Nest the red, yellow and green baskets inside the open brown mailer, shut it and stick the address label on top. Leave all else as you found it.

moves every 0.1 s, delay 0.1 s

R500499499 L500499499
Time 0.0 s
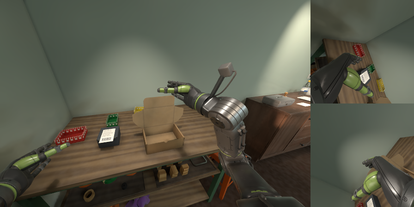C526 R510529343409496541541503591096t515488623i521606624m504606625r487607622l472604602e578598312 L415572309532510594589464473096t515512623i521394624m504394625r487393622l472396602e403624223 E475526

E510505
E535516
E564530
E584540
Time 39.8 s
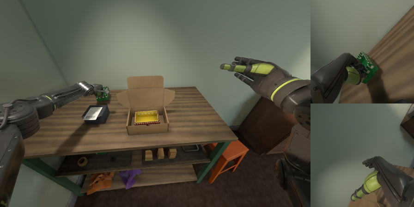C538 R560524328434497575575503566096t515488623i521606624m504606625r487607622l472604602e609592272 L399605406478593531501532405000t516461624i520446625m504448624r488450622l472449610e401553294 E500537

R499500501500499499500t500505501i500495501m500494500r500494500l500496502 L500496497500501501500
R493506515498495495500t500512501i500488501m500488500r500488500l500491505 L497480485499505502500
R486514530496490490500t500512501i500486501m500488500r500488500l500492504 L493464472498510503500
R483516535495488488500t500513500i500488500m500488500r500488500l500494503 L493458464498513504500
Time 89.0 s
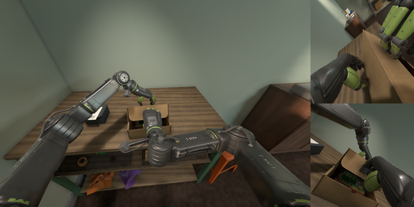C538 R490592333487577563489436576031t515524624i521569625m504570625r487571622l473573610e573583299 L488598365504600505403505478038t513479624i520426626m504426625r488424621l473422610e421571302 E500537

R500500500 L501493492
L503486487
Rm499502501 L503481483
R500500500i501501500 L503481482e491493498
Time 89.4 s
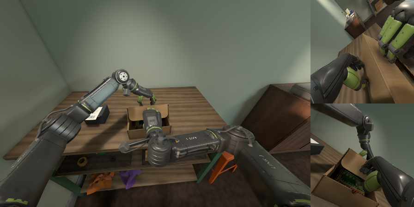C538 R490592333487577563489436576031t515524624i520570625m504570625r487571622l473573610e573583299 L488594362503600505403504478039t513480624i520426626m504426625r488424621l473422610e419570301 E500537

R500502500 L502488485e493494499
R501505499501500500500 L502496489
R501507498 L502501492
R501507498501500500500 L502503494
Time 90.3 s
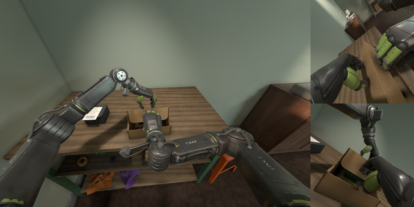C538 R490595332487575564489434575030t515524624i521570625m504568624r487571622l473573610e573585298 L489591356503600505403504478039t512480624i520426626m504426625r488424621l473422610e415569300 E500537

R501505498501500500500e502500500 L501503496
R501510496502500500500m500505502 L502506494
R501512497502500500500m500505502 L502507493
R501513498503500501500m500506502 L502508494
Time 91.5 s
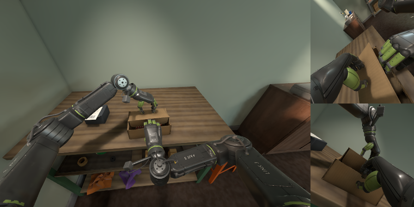C538 R490608330485568572491426567031t515524625i521570625m504569625r487571622l473573610e575592295 L490597352503600505403504478040t511481624i520426626m504426625r488424621l473422610e413573299 E500537

hold
hold
R501495497 L500504498
R502491491498500499500m500507502 L500505498
R502486484496500499500 L501509497
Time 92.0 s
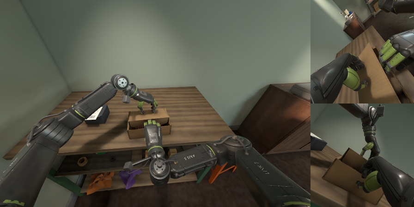C538 R490607330486568572491426567031t515524625i521570625m504569625r487571622l473573610e575592295 L490597352503600505403504478040t511480624i520426626m504426625r488424621l473422610e413573298 E500537

R503482478494500499500 L501512496
R504479473492500499500m500503500e492495505 L501513496
R504478471490500499500m500496499e488494506 L501511497t504501501i500499500m500499500
R503483477491500498500m500494498 L501510498t505502501
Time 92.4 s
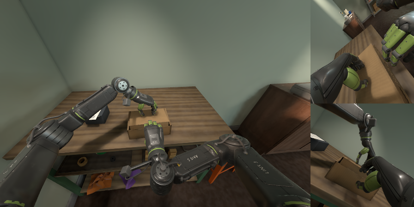C538 R492600319487575565490434574034t515524625i521570625m504576627r487571622l473573610e571590296 L490601351503600504403504478040t512480624i521426626m504426625r488424621l473422610e412575297 E500537

R502488485494500499500m500495499 L501507498
R501490489495500499500e492512496 L500506499t505502501
R500490488495499499500e485544476 L500505499
R502490489495500499500e474566458 L500506499t504502500
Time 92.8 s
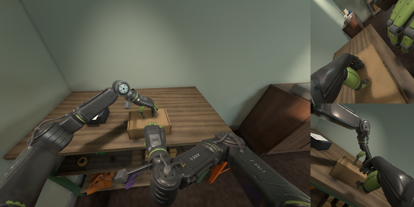C538 R493596313488581557488441580031t515524624i521570625m504570625r487571622l473573610e567592296 L490603351503600504403504478041t514481624i521425626m504425625r488424621l473422610e412577297 E500537

R504490490495501499500e463564449 L500507499
R504493492495501499500e466543458 L500508499
Re483519479 L500509500
L500509500
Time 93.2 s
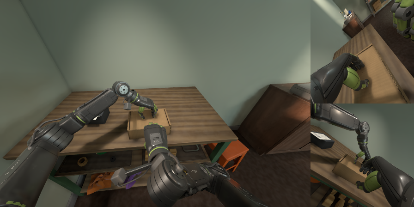C538 R493592308489586550487449585031t515524624i521570625m504570625r487571622l473573610e554617279 L490604351503600505403504478041t515481624i521425626m504425625r488424621l473422610e412577297 E500537

R501500501
Lt503502501
hold
hold
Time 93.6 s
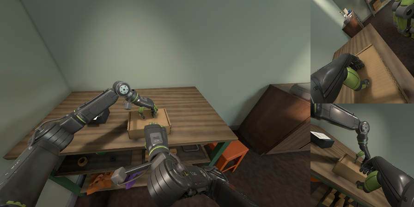C538 R493592309489586550488449585031t515524624i521570625m504570625r487571622l473573610e553618277 L490604352503600505403504478042t515481624i521425626m504425625r488424621l473422610e412577297 E500537

Rt500505500i500496500m500495500r500495500l500496500 L500489499
L500471498500499499500
Rt500505500i500496500m500495500r500495500l500495499 L497466497504493496500t499500500
Rt500505500i500496500m500495500r500495500l500495499 L491476492506488495500t498499500
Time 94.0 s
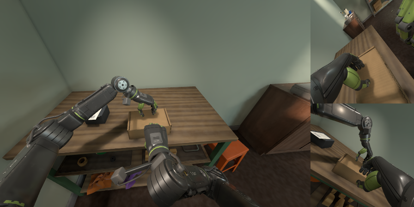C538 R493592308489586550488449585023t515528625i521566625m504566625r487566622l473569610e553618277 L490597351504600505403505476043t518483625i521425626m504425625r488424621l473422610e412574297 E500537

Rt500504500i500496500m500495500r500495500l500495500 L487482491506485494500t497499500
Rt500504500i500495500m500495500r500495500l500495500 L487486491506485494500t498499500
Rt500505500i500495500m500494500r500495500l500496500 L486489490507485494500
R502499503500500499500t500505500i500495500m500495500r500495500l500495500 L485490489507485494500e473500480
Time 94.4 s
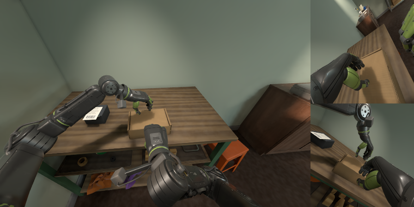C538 R493592308489586550488449585013t515533625i521561625m504560626r487561622l473563609e553618277 L484590348510598516411516456042t515482625i521425626m504425625r488424621l473422610e402574292 E500537

R502496519500495494500t500505500i500495500m500494500r500495500l500495500 L483493488506485494500
R502493537499490489500t500505500i500495500m500494500r500495500l500495500 L482495488506485494500
R503493544498488488500t500505500i500495500m500494500r500495500l500495500 L480497489506485495500
R504494543497487488500t500505500i500495500r500495500l500495500e519479520 L478498489506485495500
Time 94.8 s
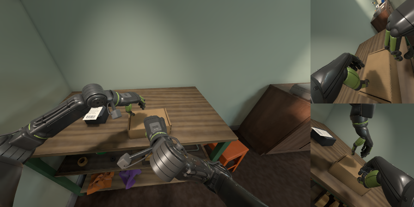C538 R494590319494587548474452584001t515538625i521555626m504553626r487555622l473557609e556615281 L476587344514595529426529440042t515482625i521425626m504425625r488424621l473422610e391575283 E500537

R506494539497487488500t500504499i500497499m500498499r500497500e526471524 L475500489506485495500
R508495536497486488500t501514495i499492497m500496498e530466523 L473502489506485495500
R510497533495486489500t502525488i499487494m500493496e526471517 L470504490506485494500
R511499531494486491500t502517493i499490496m500496498e519478511 L467505491506484495500
